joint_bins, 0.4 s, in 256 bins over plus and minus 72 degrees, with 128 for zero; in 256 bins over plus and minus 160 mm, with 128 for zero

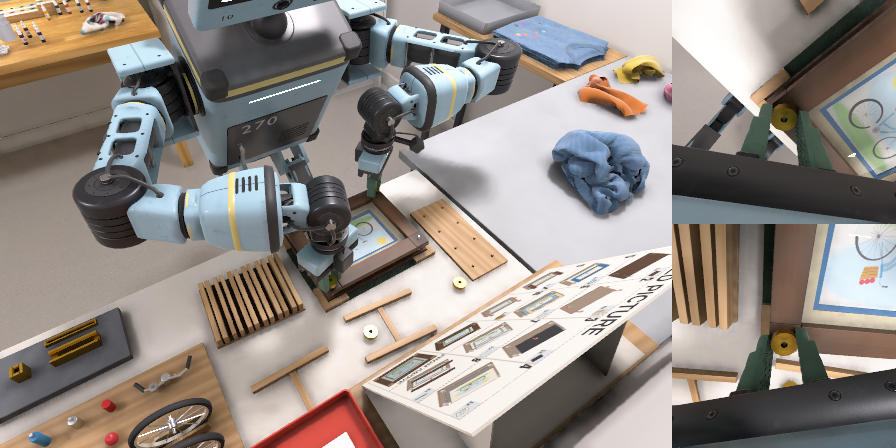R joints 125 27 -96 95 93 -86 -130, 528 -101 57, 0 0 -100, -31 95 0, 26. L joints 122 37 -91 133 90 -89 133, 359 120 57, 0 0 -100, 60 -80 0, 26. Torso joints 339. Base. Camera 904 -303 706, -57 33 -75, 52 86 -1

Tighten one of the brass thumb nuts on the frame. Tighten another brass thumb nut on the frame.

129 128 126 128 129 129 213 41 128 128 127 128 128 129 43 39 128 128 128 128
